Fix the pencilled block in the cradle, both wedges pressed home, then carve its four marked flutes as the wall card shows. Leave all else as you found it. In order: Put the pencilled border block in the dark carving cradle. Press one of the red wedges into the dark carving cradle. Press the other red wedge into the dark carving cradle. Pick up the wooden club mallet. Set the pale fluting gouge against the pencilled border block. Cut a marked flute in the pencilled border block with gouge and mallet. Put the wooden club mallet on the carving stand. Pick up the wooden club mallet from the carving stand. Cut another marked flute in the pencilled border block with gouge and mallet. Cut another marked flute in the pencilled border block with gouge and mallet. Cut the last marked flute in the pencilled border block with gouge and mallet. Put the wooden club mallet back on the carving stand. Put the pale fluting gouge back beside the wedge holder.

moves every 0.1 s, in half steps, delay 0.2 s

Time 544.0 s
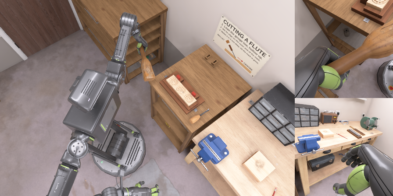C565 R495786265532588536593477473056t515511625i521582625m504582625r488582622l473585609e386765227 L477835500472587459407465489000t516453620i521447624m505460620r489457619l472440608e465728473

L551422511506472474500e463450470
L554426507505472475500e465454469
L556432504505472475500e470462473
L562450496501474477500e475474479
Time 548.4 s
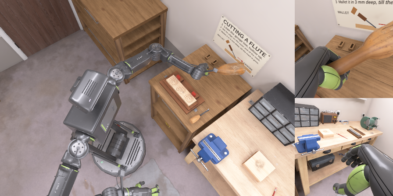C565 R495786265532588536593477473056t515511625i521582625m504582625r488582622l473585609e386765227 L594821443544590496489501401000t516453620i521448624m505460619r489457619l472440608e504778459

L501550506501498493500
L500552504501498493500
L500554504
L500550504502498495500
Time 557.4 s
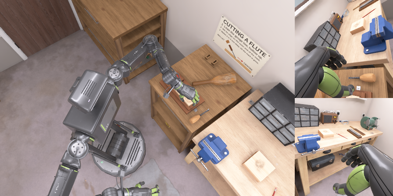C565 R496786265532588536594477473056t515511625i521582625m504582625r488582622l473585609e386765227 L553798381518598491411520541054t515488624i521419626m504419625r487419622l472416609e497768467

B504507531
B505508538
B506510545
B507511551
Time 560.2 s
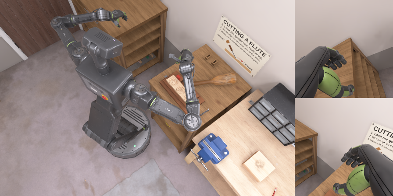C565 R541786455473588540549477584056t515511625i521582625m504582625r488582622l473585609e550765337 L443798539513598515438520424054t515488624i521419626m504419625r487419622l472416609e347768507

B502504517
B501502510
hold
hold
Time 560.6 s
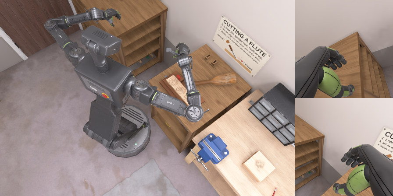C565 R536786465470588538544477587056t515511625i521582625m504582625r488582622l473585609e553765350 L433798542512598516443520420054t515488624i521419626m504419625r487419622l472416609e338768503

hold
hold
hold
hold
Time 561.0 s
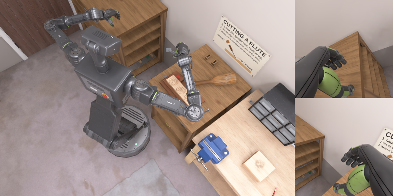C565 R536786465470588538544477587056t515511625i521582625m504582625r488582622l473585609e554765351 L433798542512598516443520420054t515488624i521419626m504419625r487419622l472416609e337768502

hold
hold
R504502495500506500500
R511506494498512501500
R519510492497522504500
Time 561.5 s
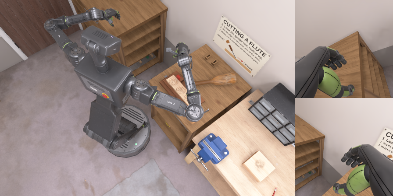C565 R536786465470588538544477587056t515511625i521582625m504582625r488582622l473585609e554765351 L433798542512598516443520420054t515488624i521419626m504419625r487419622l472416609e338768502

R525516491496532505500
R532522487494540506500
R540526485492546507500
R542528484493550508500
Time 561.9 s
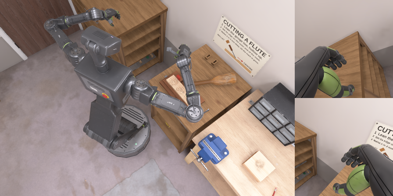C565 R540789464475588541557480580056t515511625i521582625m504582625r488582622l473585609e553765350 L433798542512598516443520420054t515488624i521419626m504419625r487419622l472416609e338768502

R543528486493550508500
R540528485492548507500
R538526486492546507500
R538526486494548506500
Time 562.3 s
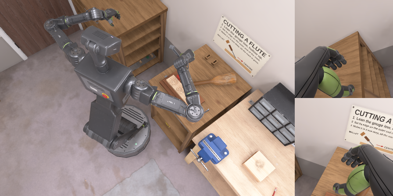C565 R550795461484589543582488555056t515511625i521582625m504582625r488582622l473585609e554766351 L433798542512598516443520420054t515488624i521419626m504419625r487419622l472416609e338768502

R539526488492550507500
R541526487492550507500
R541528487492550507500
R541530487492550507500
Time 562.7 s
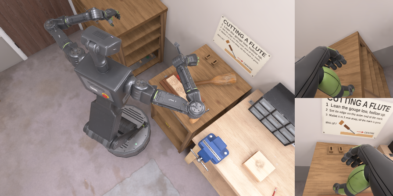C565 R559801459495591542597494523056t515511625i521582625m504582625r488582622l473585609e557769358 L433798542512598516443520420054t515488624i521419626m504419625r487419622l472416609e338768502

R543528488492550507500
R541528487493548508500e508510541
R539530488493546508500
R539530488494546506500
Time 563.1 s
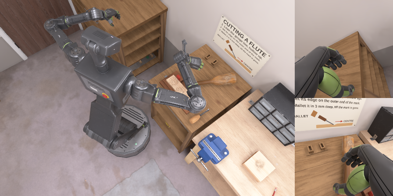C565 R569808456505593537599500486056t515511625i521582625m504582625r488582622l473585609e559774367 L433798542512598516443520420054t515488624i521419626m504419625r487419622l472416609e338768502

R541534487492548507500
R542534489492550507500
R542534489492550507500
R542532489492548507500
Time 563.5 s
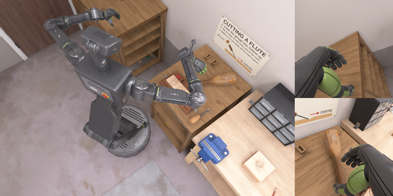C565 R578815453512595529588504452056t515511625i521582625m504582625r488582622l473585609e560776376 L433798542512598516443520420054t515488624i521419626m504419625r487419622l472416609e337768502

R541530487494546506500
R541532487494546506500e499504544
R542534489493548508500e499492548
R544532490493550508500e497490554
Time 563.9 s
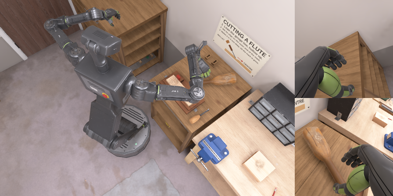C565 R588823451515597519565504424056t515511625i521582625m504582625r488582622l473585609e560781385 L433798542512598516443520420054t515488624i521419626m504419625r487419622l472416609e337768502

R544532490494550506500e494500560
R539528488494544506500e491504555
R531522490496536505500
R523514492496526502500
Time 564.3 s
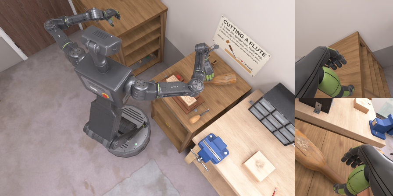C565 R597830449514599508533502406056t515511625i521582625m504582625r488582622l473585609e560780396 L433798542512598516443520420054t515488624i521419626m504419625r487419622l472416609e337768502

R513510495498516501500
R506504494
R500500496500502500500
hold
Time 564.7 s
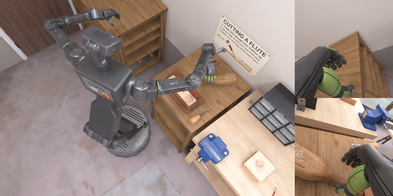C565 R603835447512599502513500401056t515511625i521582625m504582625r488582622l473585609e558781405 L433798542512598516443520420054t515488624i521419626m504419625r487419622l472416609e337769502

hold
R499504498
R499514498500498500500
R499526498500496500500
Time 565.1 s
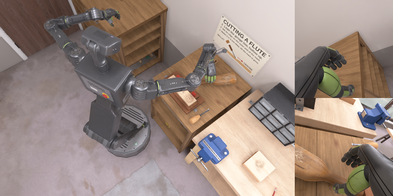C565 R603835447512599502512500401056t515511625i521582625m504582625r488582622l473585609e558781405 L432798542512598516443520420054t515488624i521419626m504419625r487419622l472416609e337769502

R499536498500496500500
R501544497500496500500
R499546498499496498500
R499544498499496498500
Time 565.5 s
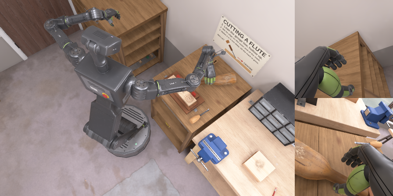C565 R603842447512599502514500401056t515511625i521582625m504582625r488582622l473585609e557783405 L433798542512598516443520420054t515488624i521419626m504419625r487419622l472416609e337769502

R499540498
R498534496
R499526498
R499516498
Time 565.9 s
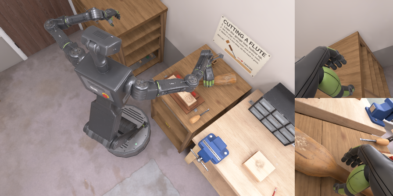C565 R603852447513599501516499401056t515511625i521582625m504582625r488582622l473585609e555788407 L433798542512598516443520420054t515488624i521419626m504419625r487419622l472416609e337769502

R499510498
hold
hold
hold
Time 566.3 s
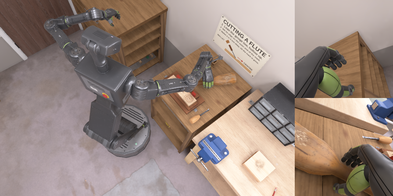C565 R603855447513599501516499401056t515511625i521582625m504582625r488582622l473585609e554790408 L433798542512598516443520420054t515488624i521419626m504419625r487419622l472416609e337769502

hold
hold
R498496496
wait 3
Rt500505500i500495500m500495500r500495500l500494500
